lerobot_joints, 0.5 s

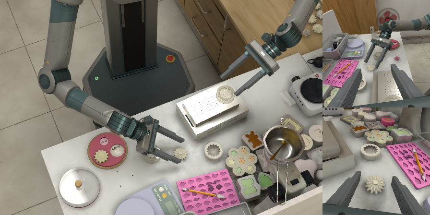R joints 25 25 -34 97 -118 54 -32, 651 -39 787, 39 73 -56, 88 -47 0, 74. L joints 67 68 -78 117 -59 35 -52, 554 180 992, 22 -85 -49, -97 -25 0, 70. Torso joints 710. Base. Camera 1384 -390 2545, -46 17 -87, 32 95 2
{"right_j1.pos": 25.3, "right_j2.pos": 25.0, "right_j3.pos": -34.0, "right_j4.pos": 97.4, "right_j5.pos": -117.8, "right_j6.pos": 54.5, "right_j7.pos": -32.3, "right_grip.pos": 58, "left_j1.pos": 66.6, "left_j2.pos": 68.1, "left_j3.pos": -77.9, "left_j4.pos": 116.8, "left_j5.pos": -58.7, "left_j6.pos": 35.3, "left_j7.pos": -51.6, "left_grip.pos": 55, "t1.pos": 709.7, "forward.pos": 0.0, "left.pos": 0.0, "turn_left.pos": 0.0}

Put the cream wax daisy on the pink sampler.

{"right_j1.pos": 24.9, "right_j2.pos": 23.7, "right_j3.pos": -34.8, "right_j4.pos": 94.5, "right_j5.pos": -118.1, "right_j6.pos": 52.6, "right_j7.pos": -34.3, "right_grip.pos": 58, "left_j1.pos": 66.5, "left_j2.pos": 68.1, "left_j3.pos": -77.9, "left_j4.pos": 116.8, "left_j5.pos": -58.6, "left_j6.pos": 35.3, "left_j7.pos": -51.7, "left_grip.pos": 55, "t1.pos": 709.8, "forward.pos": -0.1, "left.pos": 0.2, "turn_left.pos": 0.0}
